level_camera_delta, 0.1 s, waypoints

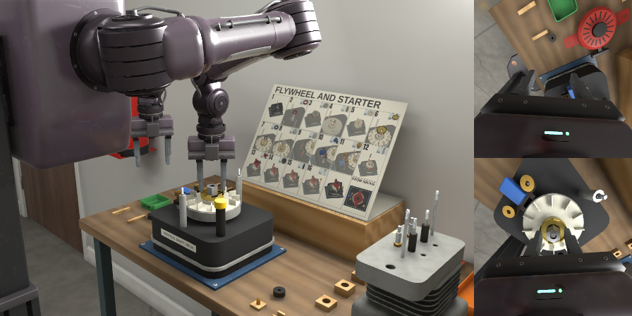R -61 420 1106, 0 100 0, 100 0 7, 42. L -227 400 1240, 0 100 0, 97 0 26, 68. Base. Camera 598, 0 30 95, 100 0 0

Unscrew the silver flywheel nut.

R500500500500510500474 L500500500 B500501500
